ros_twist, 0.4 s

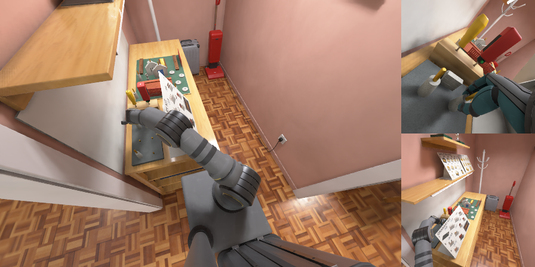R 565 315 68, 4 0 -100, 96 -26 4, 14, tips 12 27 105, 18 55 106, 3 53 105. Base. Head -15 58. Camera 7 142 715, 51 -14 -85, -26 -97 0

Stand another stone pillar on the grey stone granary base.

twist: {linear: {x: 0.002, y: -0.001, z: -0.003}, angular: {x: 0.00, y: 0.00, z: 0.00}}
gripper: {position: 0.000}
thumb: {thumb_x: 0.000, thumb_y: 0.000, thumb_z: 0.000}
index: {index_x: 0.000, index_y: 0.000, index_z: 0.000}
middle: {middle_x: 0.000, middle_y: 0.000, middle_z: 0.000}
cmd_vel: {linear: {x: 0.000, y: 0.000}, angular: {z: 0.000}}
head: {pan: 0.00, tilt: 0.00}
